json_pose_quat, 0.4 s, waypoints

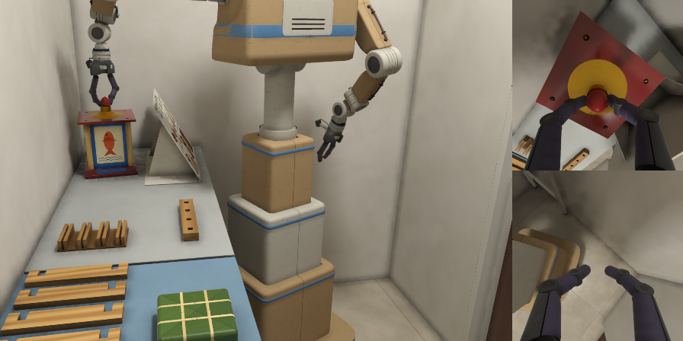R 122 -333 791, 41 -1 -91, 25 -96 12, 21, tips 0 -19 146, 0 19 147. L 458 424 1034, 2 1 -100, 33 -94 0, 24, tips 0 20 145, 0 -21 146. Base. Camera -1170 936 1341, 77 -55 -32, -58 -81 2
{"right": {"position": [0.122, -0.333, 0.791], "rotation": [0.033, 0.969, 0.135, 0.205], "gripper": 0.021, "thumb": [0.000, -0.019, 0.146], "index": [0.000, 0.019, 0.147]}, "left": {"position": [0.458, 0.424, 1.034], "rotation": [0.001, -0.986, -0.166, -0.010], "gripper": 0.024, "thumb": [0.000, 0.020, 0.145], "index": [0.000, -0.021, 0.146]}, "base": [0.000, 0.000, 0.000]}

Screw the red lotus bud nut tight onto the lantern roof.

{"right": {"index": [0.000, 0.019, 0.146]}, "left": {"position": [0.457, 0.424, 1.034], "rotation": [0.004, -0.998, -0.066, -0.011], "gripper": 0.009, "thumb": [0.000, -0.012, 0.127], "index": [0.000, 0.025, 0.116]}}
